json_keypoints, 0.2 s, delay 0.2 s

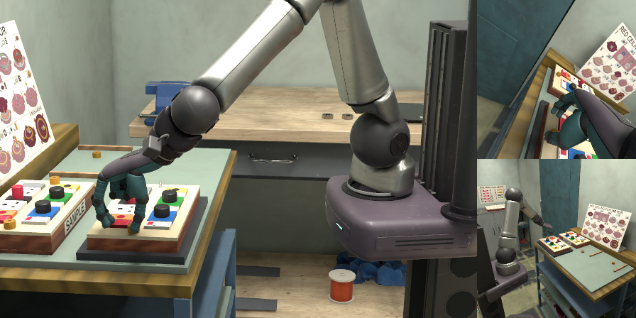R 561 186 80, 8 -4 -100, 91 -41 9, 33, tips 16 19 125, 24 67 125, 7 67 125, -10 40 66, -21 39 59. Base. Camera 510 1387 547, -12 -95 -29, -99 12 0
{"arm": {"points": [551.4, 191.2, 199.3, 537.0, 197.3, 77.4, 585.3, 175.7, 82.1], "thumb": [15.8, 19.1, 125.4], "index": [23.7, 67.2, 125.1], "middle": [6.6, 67.3, 125.1], "ring": [-10.1, 40.2, 66.1], "little": [-21.1, 39.5, 59.5]}, "base": [0.0, 0.0, 0.000]}

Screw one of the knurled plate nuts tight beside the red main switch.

{"arm": {"points": [559.8, 174.8, 199.1, 548.4, 177.7, 77.6, 591.2, 165.0, 81.6], "thumb": [17.2, 26.9, 124.4], "index": [23.7, 66.8, 125.1], "ring": [-10.2, 40.3, 65.4], "little": [-21.5, 39.4, 58.9]}, "base": [0.0, -0.1, 0.000]}
